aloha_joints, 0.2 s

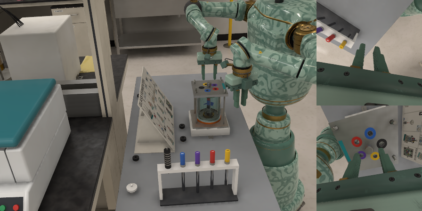R joints 102 14 -100 109 -115 96 -12, 370 -5 280, 1 1 -100, 97 -23 0, 42. L joints 85 74 -69 116 139 -128 7, 388 373 342, -1 1 -100, -99 -17 0, 20. Torso joints 398. Base. Camera 892 1385 982, -16 -85 -50, -97 22 -6
[1.485, 1.300, -1.208, 2.025, 2.418, -2.236, 0.119, 0.18, 1.783, 0.253, -1.740, 1.897, -2.000, 1.671, -0.214, 0.38, 0.398, 0.000, 0.000, 0.000]

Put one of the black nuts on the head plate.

[1.485, 1.299, -1.208, 2.025, 2.418, -2.236, 0.119, 0.18, 1.816, 0.253, -1.719, 1.893, -1.969, 1.697, -0.234, 0.38, 0.398, 0.000, 0.000, 0.001]
